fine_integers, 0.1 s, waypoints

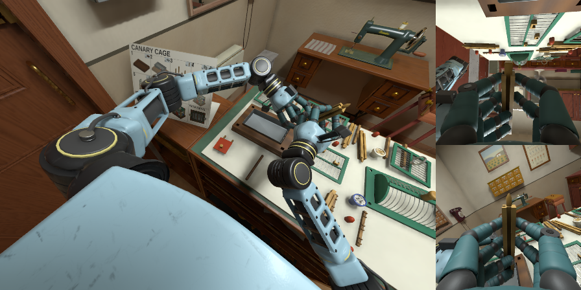R 518 -17 240, 100 -4 2, -3 -90 -43, 12, tips 19 -12 130, 19 16 131, -19 15 131, -19 -13 130. L 527 15 181, -7 -91 -42, 100 -8 0, 12, tips 19 14 130, 19 -14 130, -19 -14 131, -19 14 131. Base. Head 37 57. Camera 109 43 539, 43 33 -84, 61 -79 0
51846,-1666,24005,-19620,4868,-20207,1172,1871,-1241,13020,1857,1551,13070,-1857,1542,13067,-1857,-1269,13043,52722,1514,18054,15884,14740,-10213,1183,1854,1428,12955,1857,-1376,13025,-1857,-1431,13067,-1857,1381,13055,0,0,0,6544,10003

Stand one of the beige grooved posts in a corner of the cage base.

51775,-1651,24059,-19666,4931,-20247,0,1865,1885,10959,1857,-2912,9560,-1857,-2851,9671,-1857,2906,9661,52749,1957,18292,15879,14735,-10262,774,1854,1535,12907,1857,-1480,13077,-1857,-1586,13069,-1857,1438,13057,4,4,4,6528,10003
